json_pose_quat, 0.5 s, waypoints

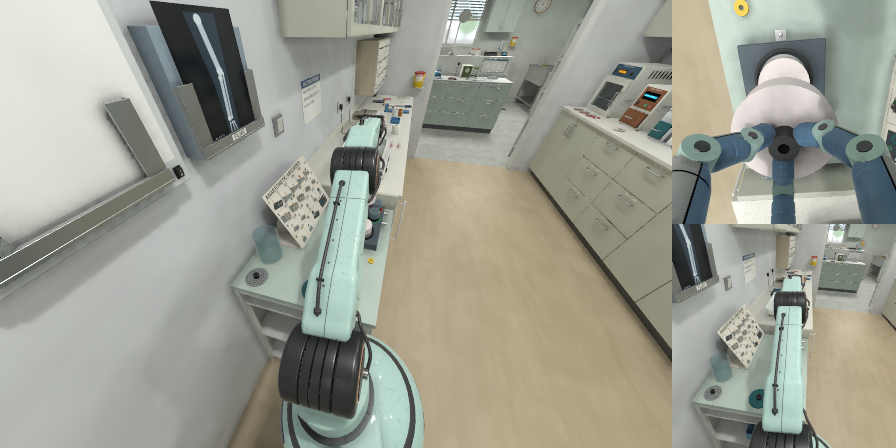R -140 -667 275, 0 1 -100, 65 -76 0, 17, tips 0 -16 147, 15 8 146, -15 8 146. Base. Head -89 41. Camera -30 126 775, 1 -75 -66, -100 -2 0
{"arm": {"position": [-0.140, -0.667, 0.275], "rotation": [0.003, -0.939, -0.344, -0.002], "gripper": 0.017, "thumb": [0.000, -0.016, 0.147], "index": [0.015, 0.008, 0.146], "middle": [-0.015, 0.008, 0.146]}, "base": [0.000, 0.000, 0.000], "head": [-1.555, 0.716]}

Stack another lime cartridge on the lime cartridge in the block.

{"arm": {"position": [-0.140, -0.666, 0.203], "rotation": [0.020, -0.939, -0.344, 0.000], "gripper": 0.003, "thumb": [0.000, -0.003, 0.140], "index": [0.001, -0.002, 0.138], "middle": [-0.001, -0.003, 0.138]}, "head": [-1.553, 0.716]}
